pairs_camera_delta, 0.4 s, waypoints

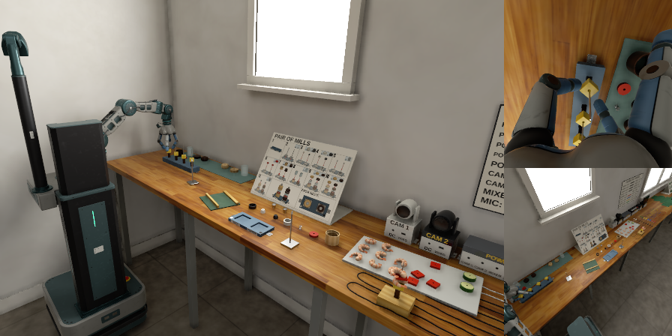R -582 -148 2223, -2 94 33, 99 -4 17, 38, tips 0 -29 158, 124 0 139, 0 29 158, -121 0 141. Base. Camera 1558, 2 -94 -33

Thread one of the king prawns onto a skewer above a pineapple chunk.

position x=+16 y=-85 z=-137 rotation rx=-1.7 ry=-8.6 rz=-1.1 grip=+1 thumb thumb_x=+0 thumb_y=+0 thumb_z=+0 index index_x=+1 index_y=+0 index_z=+0 middle middle_x=+0 middle_y=+0 middle_z=+0 ring ring_x=-3 ring_y=+0 ring_z=-2
